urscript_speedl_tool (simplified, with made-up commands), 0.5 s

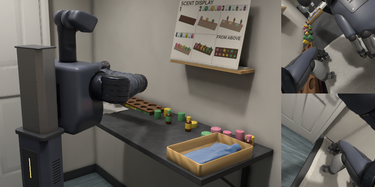R -306 501 1778, 0 100 1, -55 -1 83, 52, tips 15 14 124, 21 80 125, 4 80 125, -13 81 122, -28 82 110. L -178 500 1863, 0 100 -1, -56 1 83, 52, tips 15 -13 124, 21 -80 125, 4 -80 125, -13 -81 122, -28 -83 109. Base. Camera 1342, 0 24 97, 100 -1 0

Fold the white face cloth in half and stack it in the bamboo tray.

right: speedl(in_tool([0.001, -0.002, 0.030, 0.00, 0.00, 0.00]), a=5)
right: rq_move(117)
right: set_thumb([0.000, 0.000, 0.000])
right: set_index([0.000, 0.000, 0.000])
right: set_middle([0.000, 0.000, 0.000])
right: set_ring([0.000, 0.000, 0.000])
right: set_little([0.000, 0.000, 0.000])
left: speedl(in_tool([-0.001, 0.001, 0.033, 0.00, 0.00, 0.02]), a=5)
left: rq_move(116)
left: set_thumb([0.000, 0.000, 0.000])
left: set_index([0.000, 0.000, 0.000])
left: set_middle([0.000, 0.000, 0.000])
left: set_ring([0.000, 0.000, 0.000])
left: set_little([0.000, 0.000, 0.000])
set_base([0.000, 0.000, 0.000])
